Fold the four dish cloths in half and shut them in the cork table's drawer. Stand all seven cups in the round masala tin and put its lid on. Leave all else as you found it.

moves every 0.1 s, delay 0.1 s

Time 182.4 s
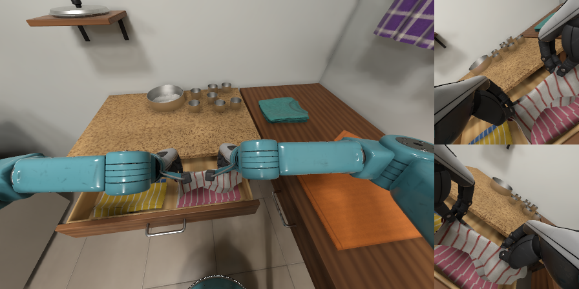C547 R503603318484599500486498599000t516544622i522555625m503551623e588560295 L469603313514599503514501401000t517457622i520443625m503446623e393561280 E500547

R499511495 L498511495e498503497
R498511496 L499511496e499502498
R498510497 L499510497
R499509498 L499509498
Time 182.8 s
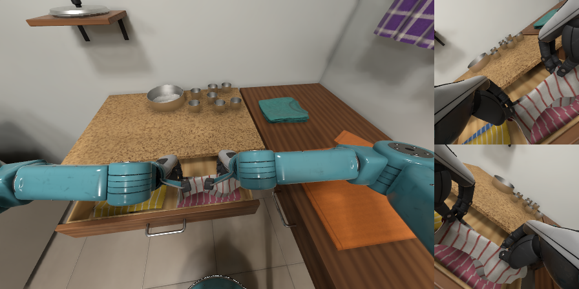C547 R503608316484599500486498599000t516544622i522555625m503551623e588563294 L469607311514599503514501401000t517457622i520443625m503446623e392563279 E500547

R500508499 L499508499
R500508501 L499508501
R499507502 L499507502
R498507503 L498507503
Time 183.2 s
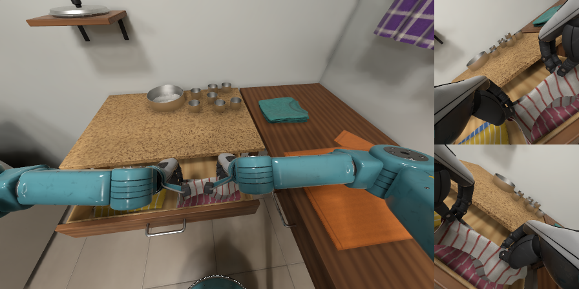C547 R503611316484599499486498599000t516544622i522555625m503551623e588565294 L468611311514599503514501401000t517457622i520443625m503446623e392565277 E500547

R498506504 L498507504
R498507504 L498507504
R497507504 L498506504
R497507504 L497506504
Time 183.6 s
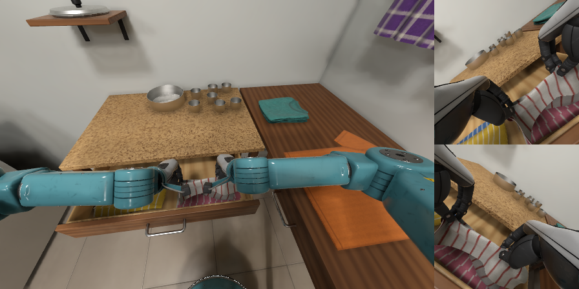C547 R502614317484599499486498599000t516544622i522555625m503551623e587567293 L467614312514599503514501401000t517457622i520443625m503446623e391566276 E500547

R497507505 L497507504
R497507504 L497507504
R498506504 L497506504
L498504503
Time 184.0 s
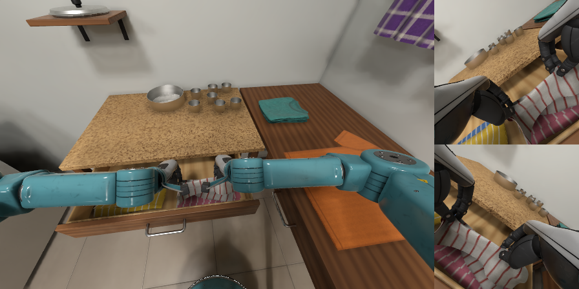C547 R500617319484599499486498599000t516544622i522555625m503551623e586568293 L466617314514599503514501401000t517457622i520443625m503446623e390566275 E500547

R499501501
hold
hold
hold
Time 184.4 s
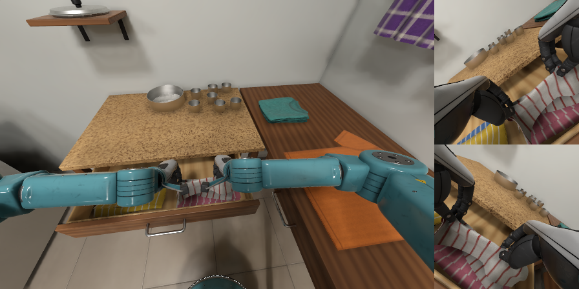C547 R500618320484599499486498599000t516544622i522555625m503551623e585569293 L466617314514599503514501401000t517457622i520443625m503446623e390566275 E500547

hold
hold
hold
hold
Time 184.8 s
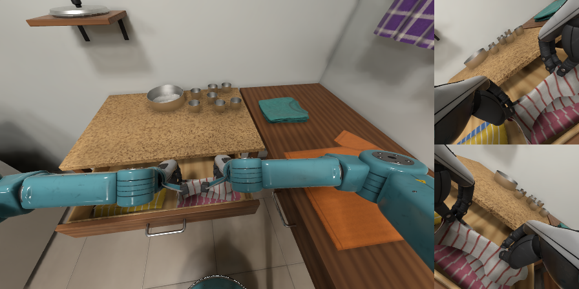C547 R500618320484599500486498599000t516544622i522555625m503551623e585569293 L466617314514599503514501401000t517457622i520443625m503446623e390566275 E500547

hold
R499502498500501500500 L498502500500501500500
R497504496500503500500 L496504499500502500500
R495505495500503500500 L495505499500503500500
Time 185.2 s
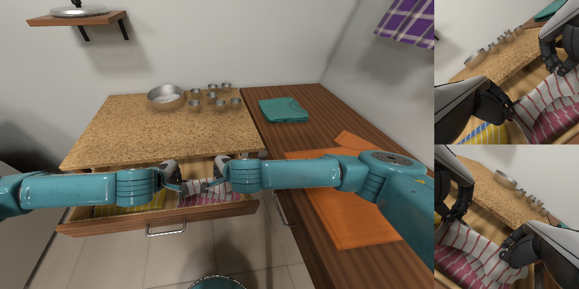C547 R500618319484599500487498599000t516544622i522555625m503551623e585569293 L465618314514599503513501401000t517457622i520443625m503446623e390566274 E500547

R495504495500503500500e492502502 L496504499500503500500
R496504495500503500500 L496504499500503500500
R496504496500503500500 L496505499500503500500
R497505496500503500500 L496505499500503500500
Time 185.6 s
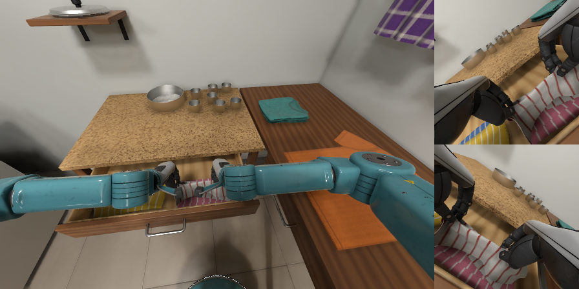C547 R498620317484599500491498600000t516544622i522555625m503551623e582570293 L463620314514599502509501400000t517457622i520443625m503446623e387566272 E500547

R497505497500503500500 L496504500500503500500
R497505497 L496504500500503500500
R497505497500502500500 L496505500500502500500
R497504497500503500500 L497505500500502500500
